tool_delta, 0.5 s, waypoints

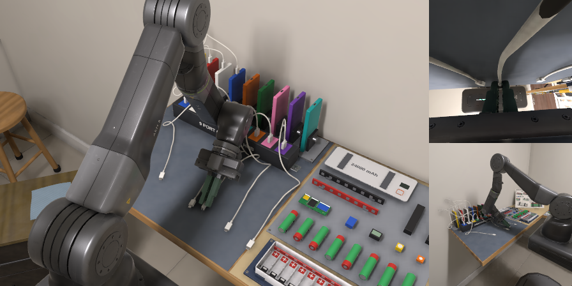R -35 816 681, -36 57 -74, 90 0 -44, 6. Base. Camera 836, -1 67 74, 100 2 0

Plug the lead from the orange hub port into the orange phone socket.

R430500404501537505494 B500500500
